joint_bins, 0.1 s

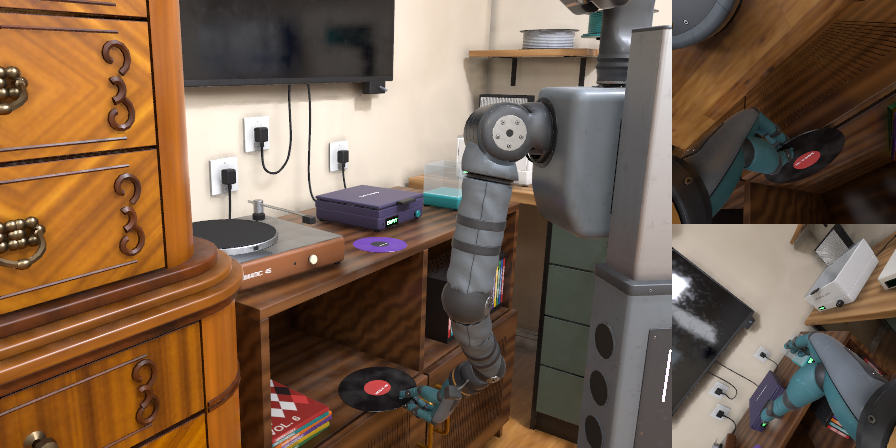R joints 27 53 -24 110 -87 21 -121, 512 -112 975, 19 98 -2, 98 -19 1, 96, tips 15 -12 123, 21 106 124, 4 106 125, -13 107 122, -28 104 102. L joints -7 11 -40 57 -53 -55 -58, 298 265 450, 70 70 -13, 9 9 99, 0, tips 16 -40 124, 21 -51 126, 5 -50 125, -12 -49 121, -27 -49 110. Torso joints 600. Camera -871 538 1140, 96 -10 -25, -10 -99 0

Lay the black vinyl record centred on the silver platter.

128 128 128 128 128 128 128 255 128 128 128 128 128 128 128 128 128 128 128 128 128 128 128 117 133 128 145 124 124 124 0 128 128 128 128 129 128 128 129 128 128 128 128 128 128 128 128
